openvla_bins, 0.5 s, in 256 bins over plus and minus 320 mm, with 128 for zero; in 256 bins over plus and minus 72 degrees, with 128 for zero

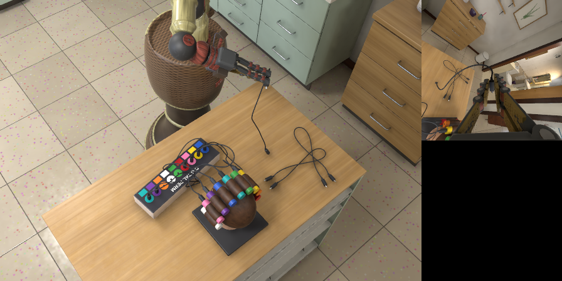R 162 -196 1395, 87 26 42, 46 -12 -88, 12. Base. Camera 2437, 2 -56 -83

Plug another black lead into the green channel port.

75 141 151 157 139 143 0 128 128 128
